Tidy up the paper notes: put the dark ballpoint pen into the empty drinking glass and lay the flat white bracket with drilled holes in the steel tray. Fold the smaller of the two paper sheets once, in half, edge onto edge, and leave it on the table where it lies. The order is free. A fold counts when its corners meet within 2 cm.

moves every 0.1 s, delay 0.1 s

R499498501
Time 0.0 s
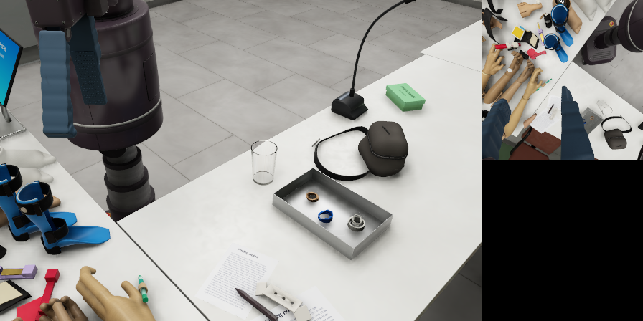C537 R438587400500600500504500600116e418478446

R500499501
R501500501500501500500
R504501500500503499500
R507502499499506498500
R509504497499508498500
R511505496500510498500
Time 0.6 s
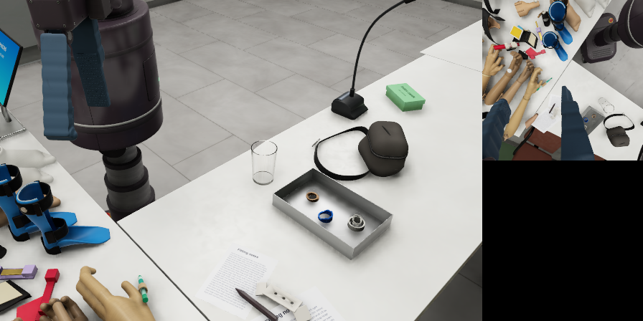C537 R440588400501600500509500600116e419478445

R514507495499512497500
R517509495499514497500
R519509494499516496500
R523510492499518495500e505513491
R524511491499520495500
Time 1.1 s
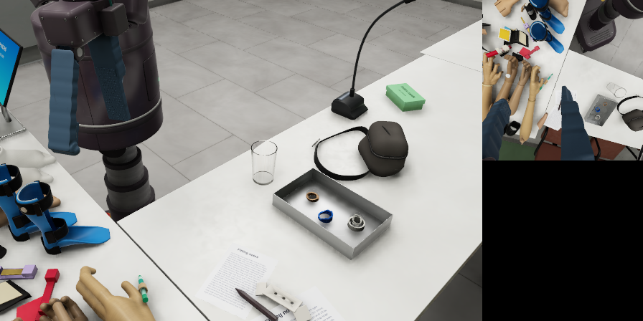C537 R448593397505600499533500594116e423482442

R525512491500522494500
R526513491500524494500
R528515490500525494500
R529516489501526493500
R529516489501528492500e508517492
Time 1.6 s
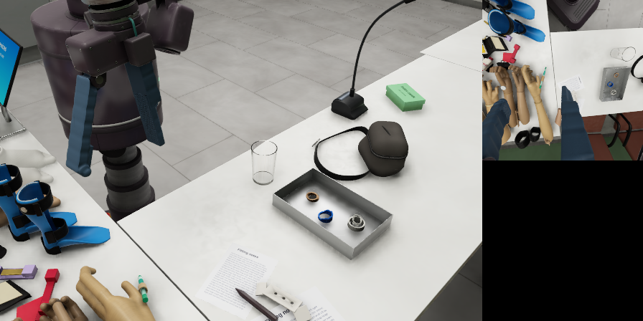C537 R465603391514599496573493568116e432491435

R529516490501530492500e510518494
R530517490502531492500
R529518490503531492500
R528519490503532492500
R527519490503533492500
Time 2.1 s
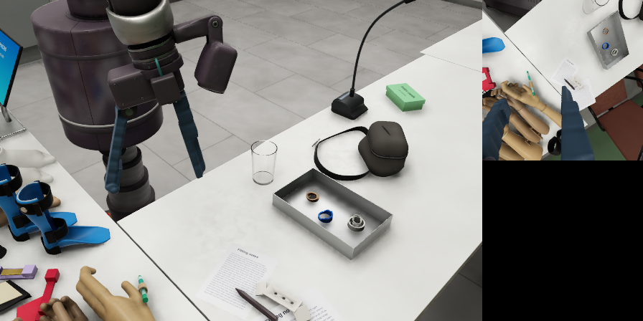C537 R480612385522597492595480522116e438500432

R526520491504533491500
R525519490505534491500
R523518489504534491500
R522520490505534490500
R521519489505533490500e511526500
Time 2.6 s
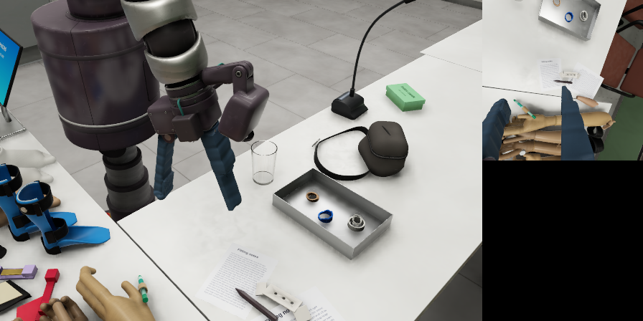C537 R494624379528595485586468460116e448510429

R519518489504533490500e511527502
R516518491504532491500
R514518492505531491500
R513517491504529491500
R512516492504529491500
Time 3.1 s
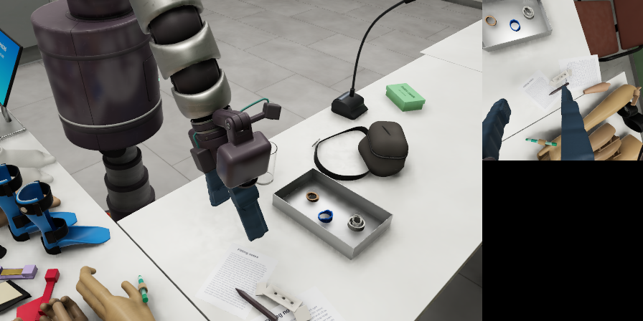C537 R505636373533591476535465413116e457525429

R510514492504527491500
R508513492503525491500
R506512492503524492500
R505510493502522492500
R504508493502520492500
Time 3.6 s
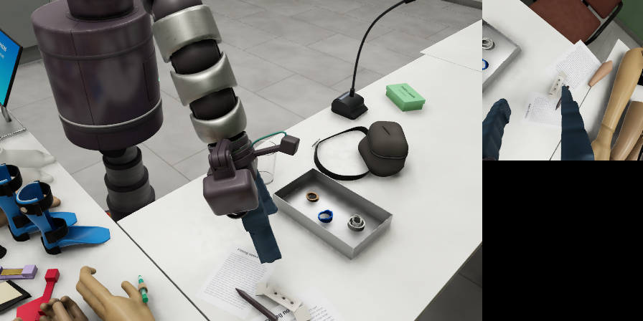C537 R510644369533589469489471405116e462532429

R503509495502518493500
R502507495502516494500
R502505496501514495500
R501504496501512495500
R501503498501509496500
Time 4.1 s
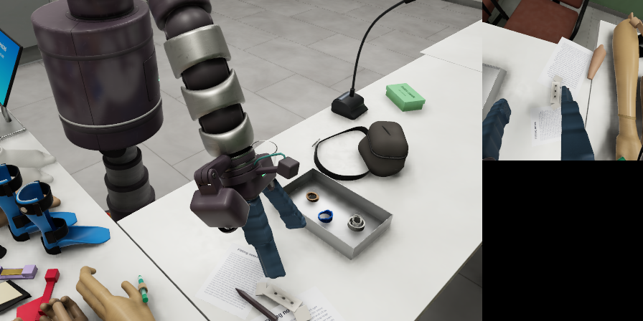C537 R512650365532587462455479413116e466538430

R500502498500507497500
R500501499500505498500
R499500501500503498500
hold
hold
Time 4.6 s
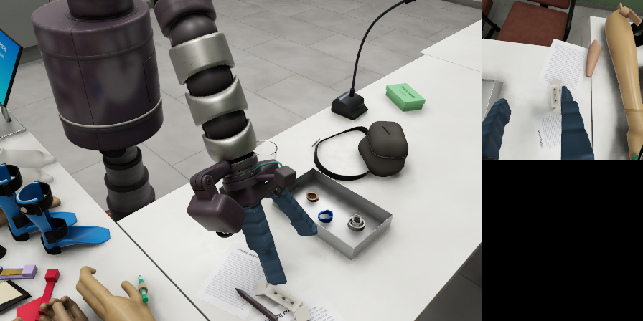C537 R513652364532585459443483420116e467541431

R500498501
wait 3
R499497501
R498496501
hold
hold
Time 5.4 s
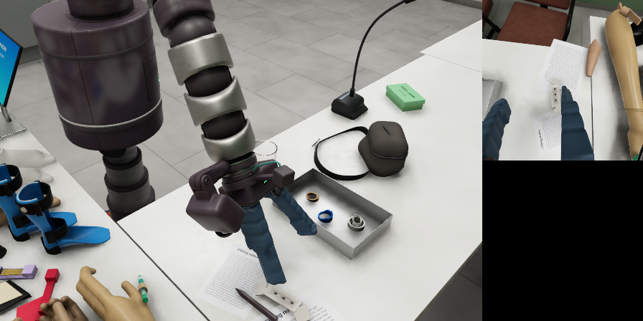C537 R513652364532585459443483420116e467541431

R500497501
hold
R499498501500500500490
R499500501500501500500
R499503501500501500466
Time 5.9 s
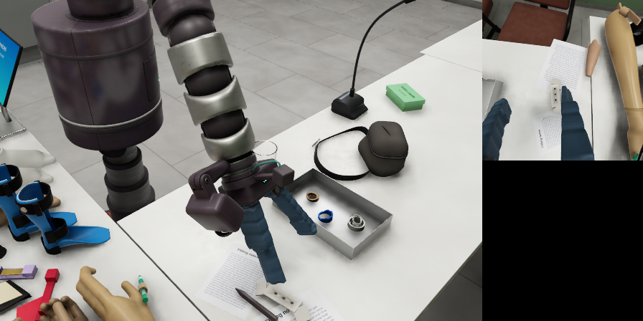C537 R513652364532585459443483420110e467541431

R500508502500501500500
R500511501500502500460
R500514501500502500473
R500515501500502500467
R500515501
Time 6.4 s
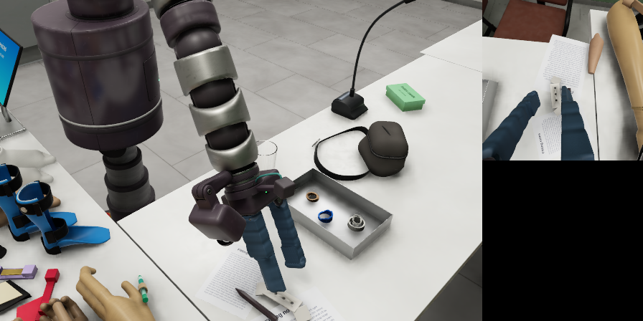C537 R513658364531586458441483421050e469545431

R501514501499501500495
R500515501
R499516501
R499511501
R500506502
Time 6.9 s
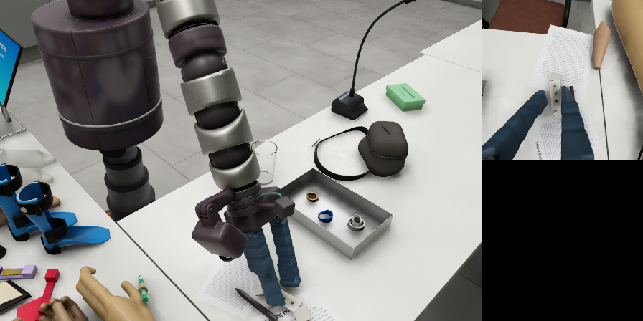C537 R513668364530586457439482422037e472554431

R500503501
R500503501500500500464
hold
R499501499
hold
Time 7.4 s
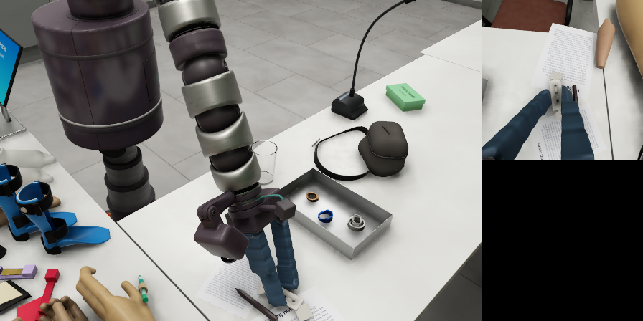C537 R514669365530586458440483422026e473555430

R498499499
hold
hold
hold
hold
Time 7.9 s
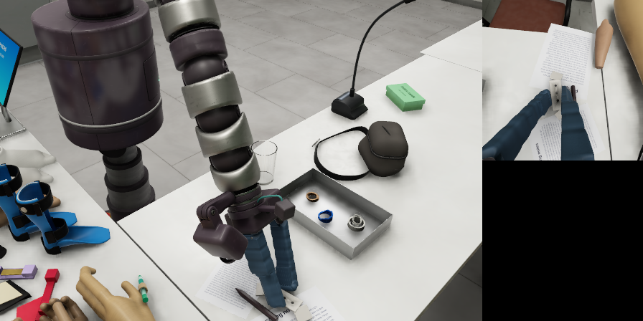C537 R514669364530585457439483422026e473555431

R498494500
R499488501500499500500
R503480509501494502500
R507476520503487505500
R512477534505476508500
R518479544506467510500
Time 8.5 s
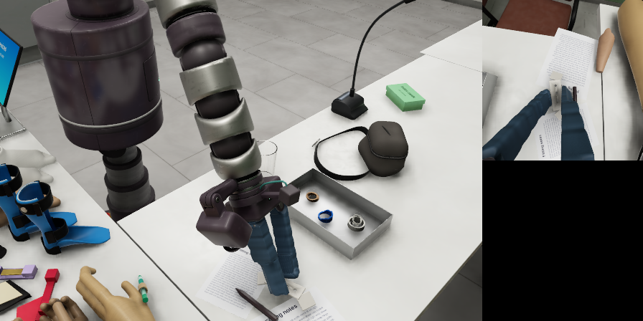C537 R516661370531588464452481414026e471544431

R520480550506462509500
R522482555507458507500
R522487555507457503500
R524491555507457500500
R524496556506457496500
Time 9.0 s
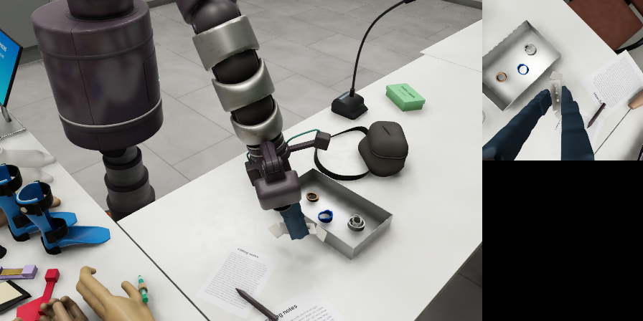C537 R526653395534594493518487403026e475536433

R523499557506457493500
R522500555505460491500
R520500552505463489500
R516499540504472490500
R510498525503482492500
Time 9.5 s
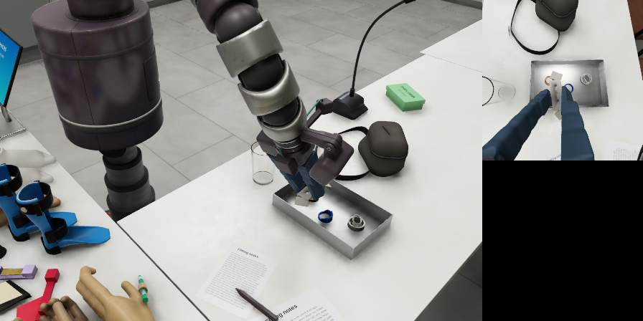C537 R539653426536588531582486444026e483543434

R504499514502491495500
R500499505501497498500
hold
hold
hold
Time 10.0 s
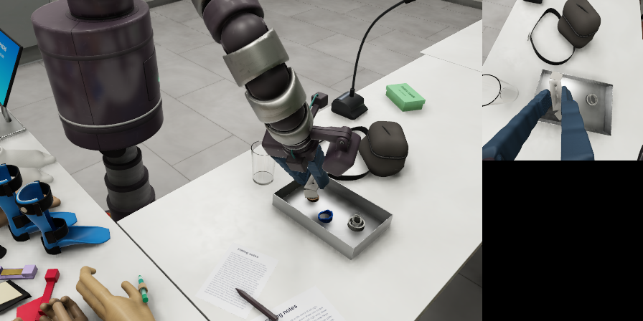C537 R541654431537585537587482454026e484546434

R499503500
R498509499
R497516498500499500500
R497521498
R498524500
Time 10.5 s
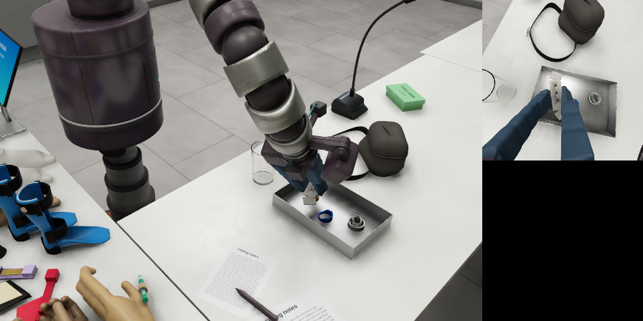C537 R540659430536585538588483455026e484550434

R498521502
R499512501499500500500
R499506501
R499502501
R499499501500500500510
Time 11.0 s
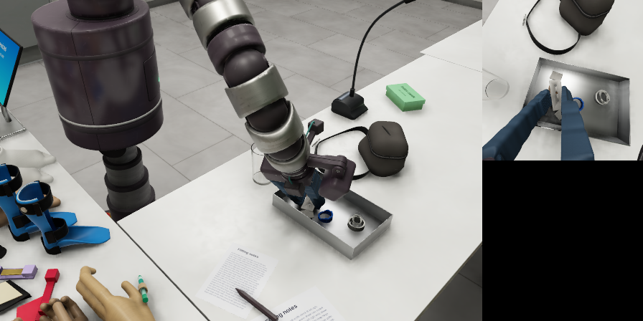C537 R540668430536585538588483455026e486559434

R499499501500500500506
R499499501
hold
hold
hold
R499491501
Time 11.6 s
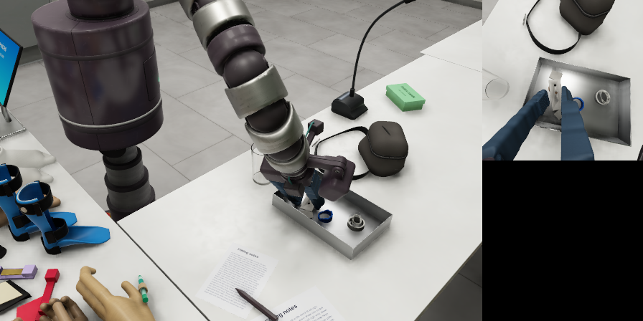C537 R540668430536585538588483455032e486560434

R499483500
R498474498499502499500
R495468493499506499500
R488470479498516498500
R481478466497526496500
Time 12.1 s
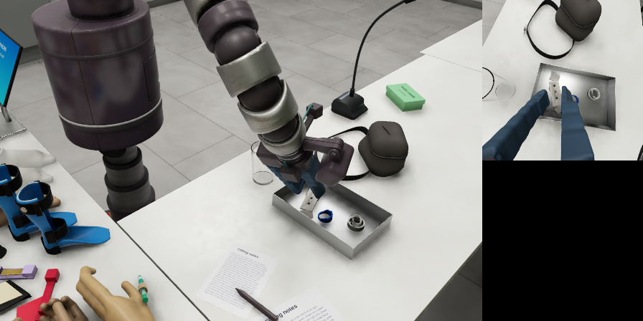C537 R538657427540585533584481449032e482549433

R474484456497533493500
R472489452498536490500
R469492450500538486500e437506495
R469493451501537484500e441515497
R471497456501531486500e455521506
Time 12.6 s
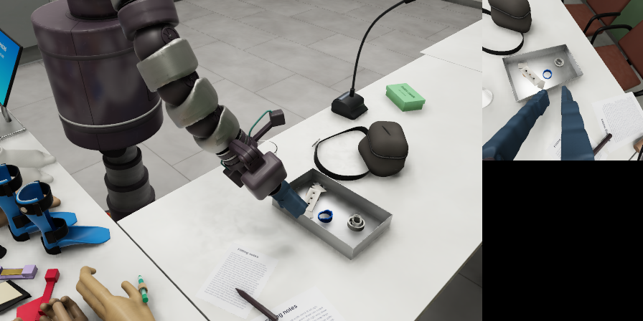C537 R523650400568573493524468408032e447544430

R476501465500526488500e469523509
R480502468499523488500e478523504
R479504467499522486500e482526500
R478505465498522484500e488532499
R477505465498522483500e495535500
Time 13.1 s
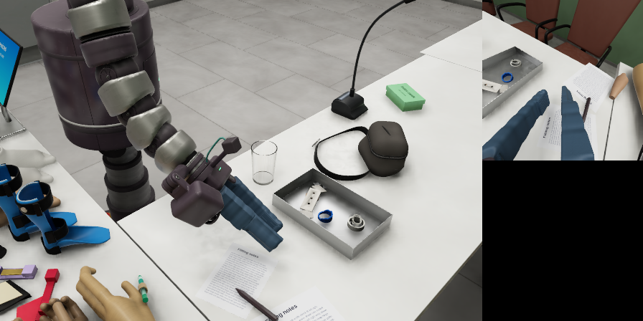C537 R513653383574556464478469407032e435554432

R475505462498523480500e501541496
R475504460497522476500e506550491
R476505466497517477500e507551492
R483502477497511481500e507543496
R491498488498507488500
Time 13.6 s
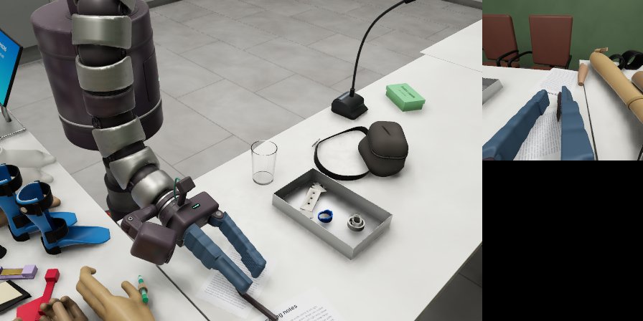C537 R500657363571528435437484424032e435576429

R498497497
hold
R501498501
hold
hold
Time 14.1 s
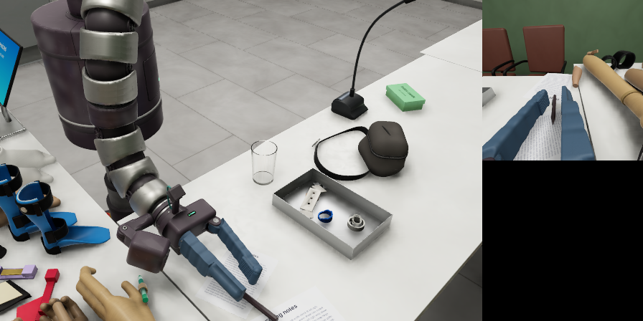C537 R499657361570522432433488427032e437583429

hold
R500499502
hold
R500498501
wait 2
R501501503500500500495
R504505505500500500487
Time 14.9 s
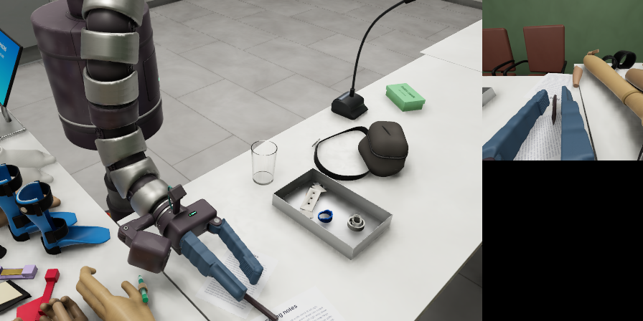C537 R499657361570522432433488427032e438583429

R507510507
R507513507
R505514506499500499500
R503513504
R501510503
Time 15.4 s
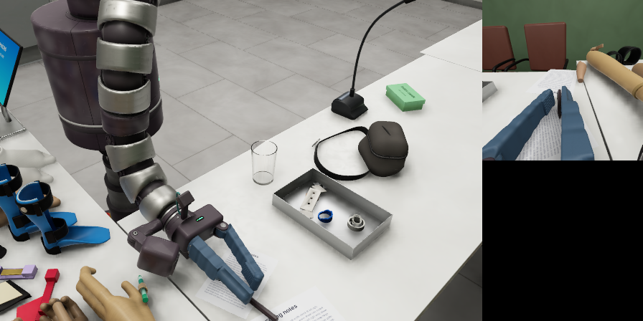C537 R502665364570522432433488427019e444592432

R500504501500500500497
R499503500500500501493
hold
R498502500500500501496
hold
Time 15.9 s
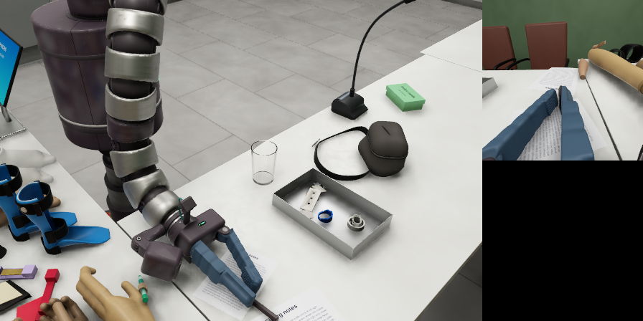C537 R503667365570521432433488427010e445593432

hold
hold
R498501500500500501497
hold
hold
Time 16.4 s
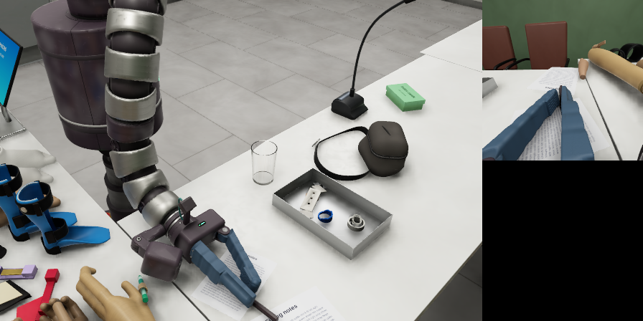C537 R503667364570522432433489427008e445593432

hold
R499501500502501503500
R499500499505502506500
R499500498509502511500
R499499498512502515500
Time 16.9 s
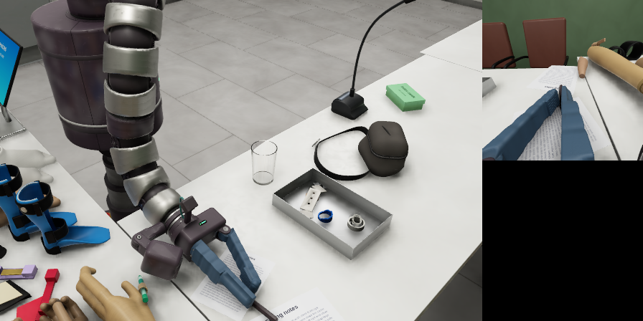C537 R503667364569526432432489427008e445589432

R500498500514502516500
R500498501516503517500
R500498500516503517500
R501497500516503517500
R499493502514503515500
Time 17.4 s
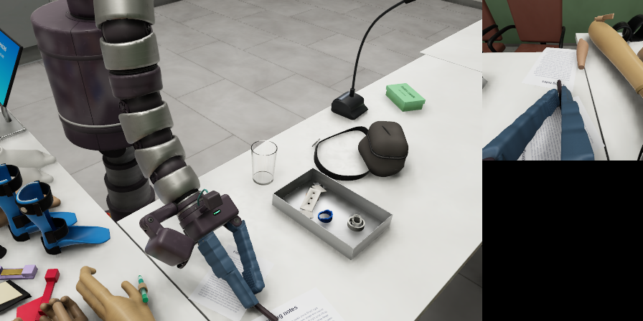C537 R503667363554560441433488426008e449565429

R500484503511503512500
R500475507510502511500
R501468511509501511500
R502474513507500508500
R500483511504500505500
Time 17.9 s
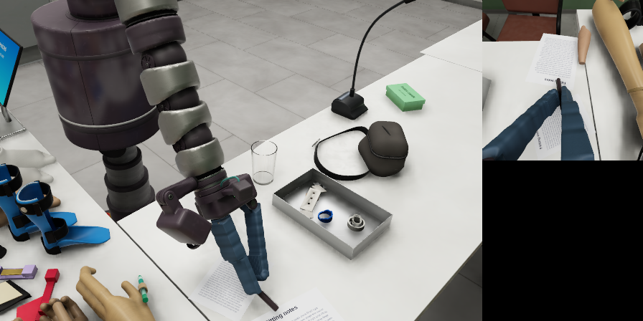C537 R503659366536582455434488426008e457544427

R496489508502500505500
R495491511502500504500e500490506
R497493516503499503500e497494509
R501492517504498503500e499495509
R501491514503499504500e504493508
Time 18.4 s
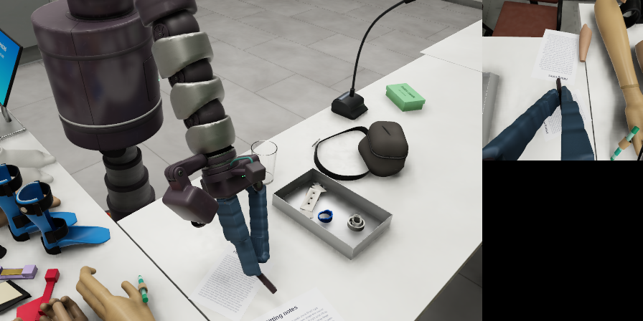C537 R502653371529586459435486425008e460535429

R501490512503499504500e505492507
R501486518504498506500e507485509
R502478535507495510500
R502471547508493513500
R503469553510492514500
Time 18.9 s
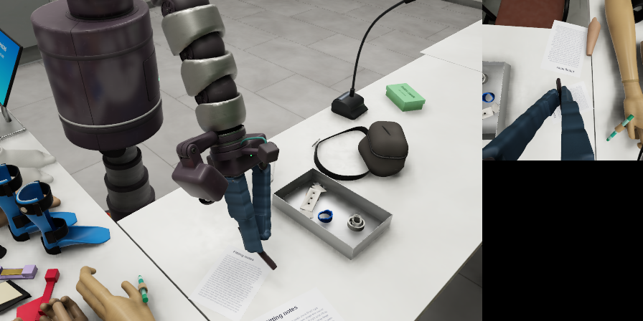C537 R503647381521592467441486421008e463527434

R502473556511492515500
R503479558512492515500
R503484558512492514500
R504489560513492514500
R503492559513492513500e527503524
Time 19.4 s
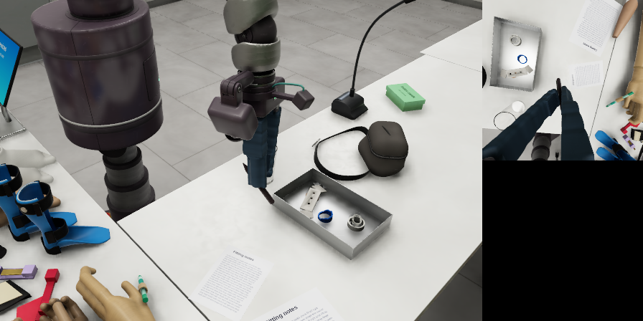C537 R505634410501599486457488411008e473512447

R503493559513492512500e527506523
R502493560513492512500e529507525
R503492557513493512500e532509526
R502493551512494511500e530509523
R501495539509495508500e524509518
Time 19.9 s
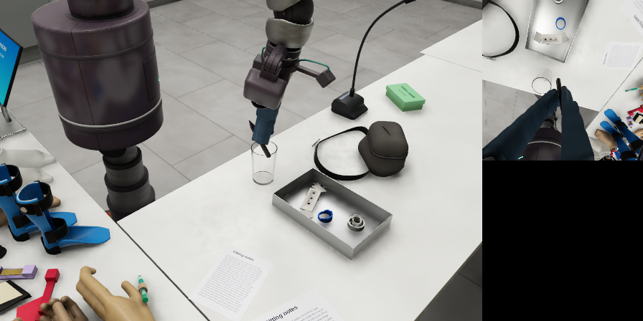C537 R507630441480598507472501404008e486513459

R501496526506496505500
R501497512
R499498504502500501500
hold
hold
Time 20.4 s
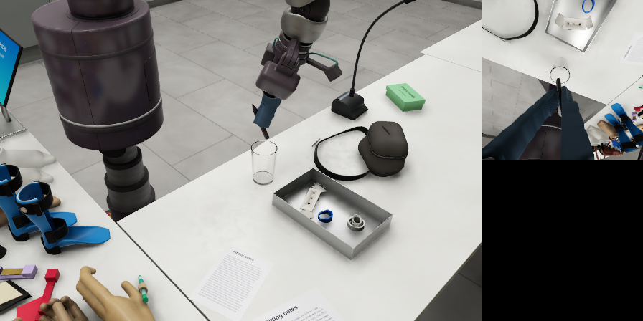C537 R507629453472595515477509403008e493515464

hold
hold
hold
R498498500
hold
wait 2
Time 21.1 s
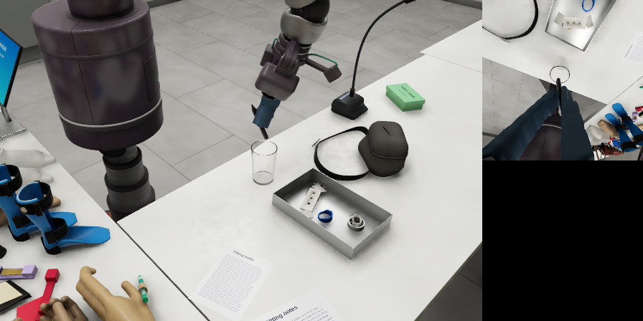C537 R507629452472595516477509403008e492515464

R499502502
R498507502
R498514503e503515504
R498521504
R499525505499500500500
R500526504
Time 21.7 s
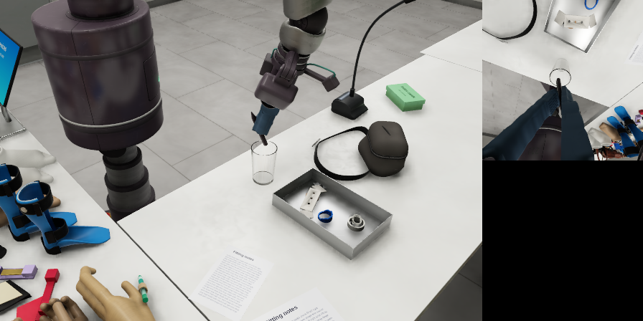C537 R507636453472595516477509403008e494521465

R502523503
R501518502
R500512503
R499505502499500499507
hold
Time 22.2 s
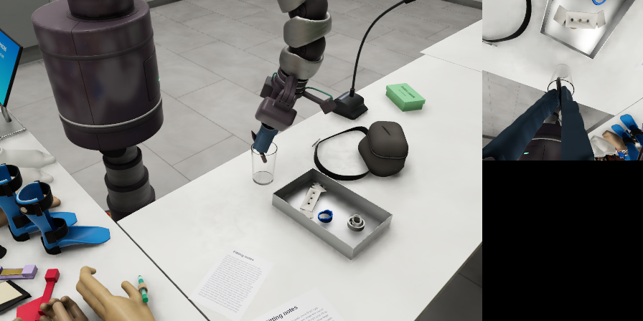C537 R507648455471595516477509403008e498530466

hold
R500499501500500500500
hold
hold
R499498501
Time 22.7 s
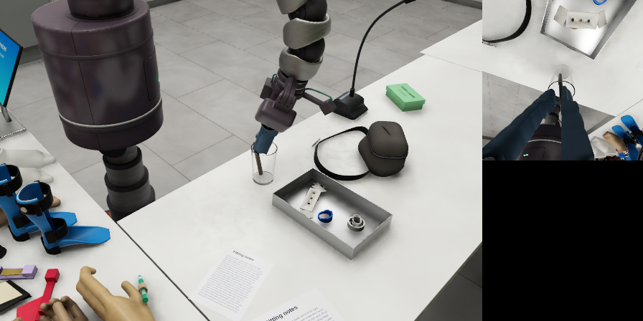C537 R507648455472595515477509403015e498530466

hold
hold
hold
R499492501
R499486500500500499506
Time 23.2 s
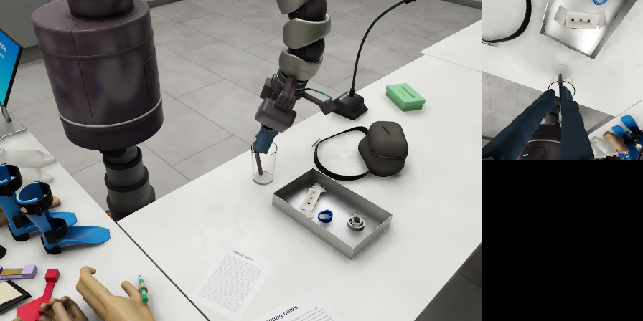C537 R507648455472595515477509403015e498530466

R498479495499500497500
R495477488497501495528
R492483474493503490500
R489493461489503485540
R489498457488503482500
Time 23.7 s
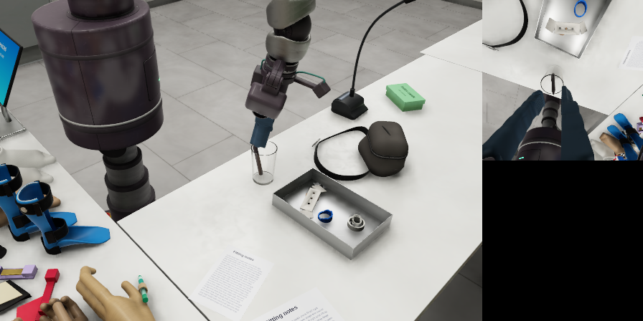C537 R505639443487599505475501403053e479518458

R490500459489503481500
R491502459490503481523
R491502458490503481500
R490502457490503481500e442512476
R488504457491503481508
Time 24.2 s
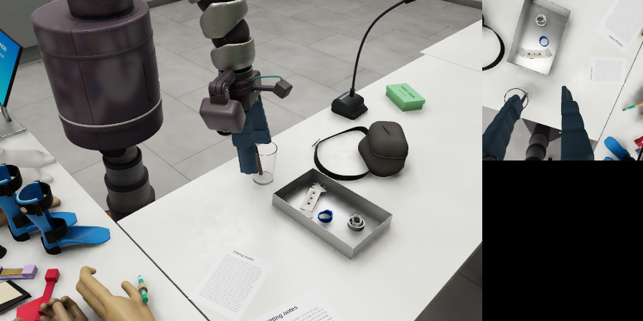C537 R500641420519597484469491406093e449519444

R488508453492503482500
R485514448493504483500e457530477
R483517448494504485500e465532479
R481519448494504487500
R480519446494504487500
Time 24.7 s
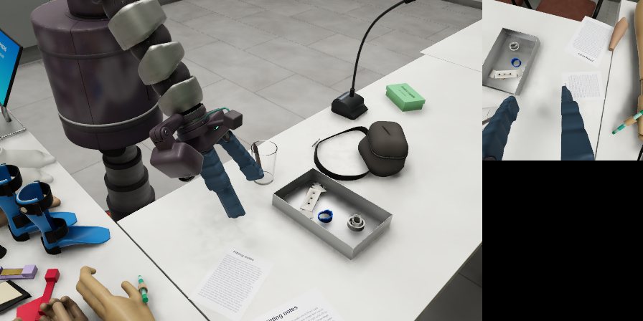C537 R494649393545585472459491409101e431533432

R480518447494504487500e482537484
R481516447493504487500
R485511453493503489500
R489508469495502492500
R494503481496502495500
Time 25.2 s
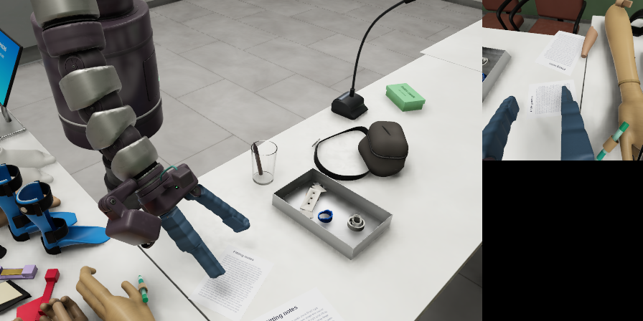C537 R487657371558573464454494412101e426547424

R497500492
hold
R498499499
hold
R500501500499500500495
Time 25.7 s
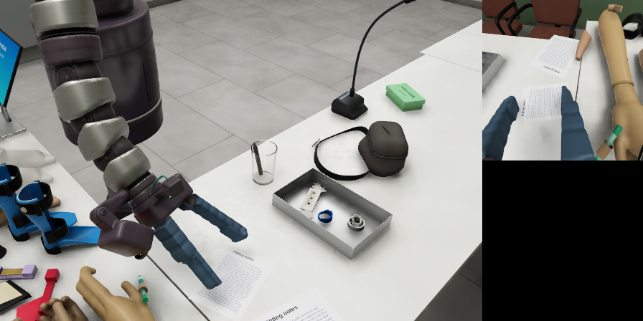C537 R487658367560571462452493412101e426551424

R502504500
R504509500500500500489
R505516500
R506518501
R505515501
